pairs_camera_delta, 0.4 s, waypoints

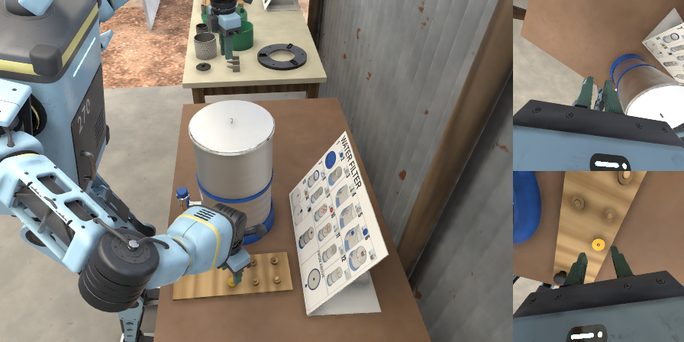R -66 263 1010, 0 72 70, 62 55 -56, 43. L -86 -339 1117, 1 72 70, 47 61 -63, 20. Base. Camera 962, -1 -72 -69

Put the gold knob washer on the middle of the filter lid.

R: position x=+2 y=+30 z=+30 rotation rx=+0.5 ry=+0.7 rz=-0.1 | L: position x=+0 y=+0 z=+0 | base forward=+0 left=+0 turn_left=+0.0
